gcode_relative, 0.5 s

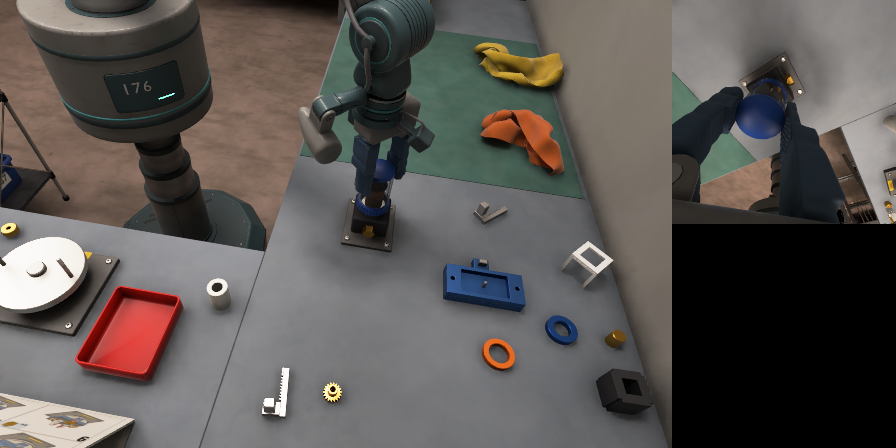R 655 229 920, -1 0 -100, 8 -100 0, 50. Camera 1029 -79 1390, -53 36 -77, 50 86 6

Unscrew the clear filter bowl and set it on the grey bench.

G91 G1 X0.1 Y-0.7 Z26.6 A-0.2 B-0.1 C0.1 S42.8
